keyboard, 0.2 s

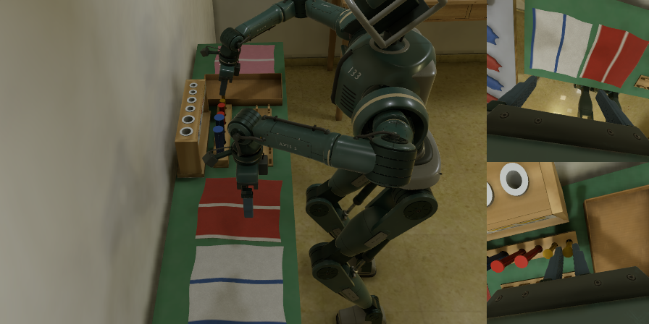R -118 1076 1492, -21 98 0, 2 0 100, 18. L -23 893 817, 0 100 0, 3 0 100, 110. Base. Camera 1195, -3 69 72, 100 4 0

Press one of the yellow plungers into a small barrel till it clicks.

R> r22 x8
